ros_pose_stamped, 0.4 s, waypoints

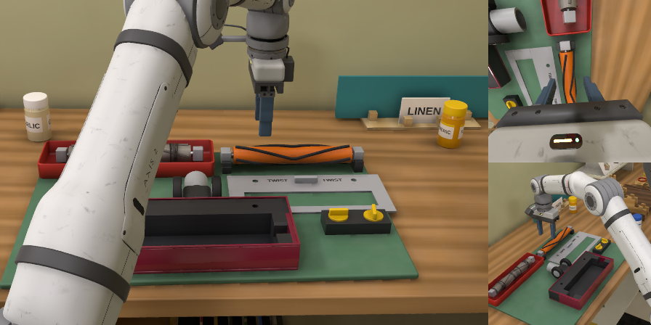R 732 -11 99, 0 0 -100, 93 37 0, 54. Base. Camera -309 -279 587, 85 24 -47, 29 -96 3
pose: {position: {x: 0.7320, y: -0.0110, z: 0.0993}, orientation: {x: 0.561, y: 0.828, z: 0.001, w: 0.002}}
gripper: {position: 0.0541}
base: {forward: 0.0000, left: 0.0000, turn_left: 0.000}

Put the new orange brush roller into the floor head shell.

pose: {position: {x: 0.7588, y: -0.0844, z: 0.0948}, orientation: {x: 0.561, y: 0.828, z: 0.001, w: 0.004}}
base: {forward: 0.0002, left: 0.0000, turn_left: 0.000}
